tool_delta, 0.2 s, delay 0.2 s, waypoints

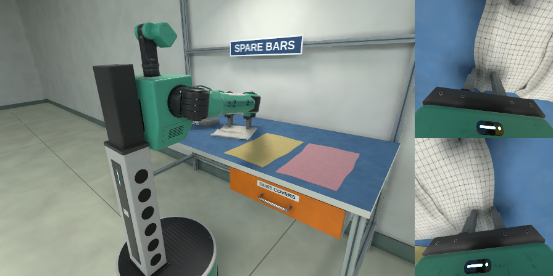R 269 519 1534, 0 100 1, 46 0 89, 34. L 145 519 1601, 0 100 1, -44 1 -90, 34. Base. Camera 1332, -2 36 93, 100 5 0

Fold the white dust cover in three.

R500499506501499500499 L500501506499500500500 B500500500
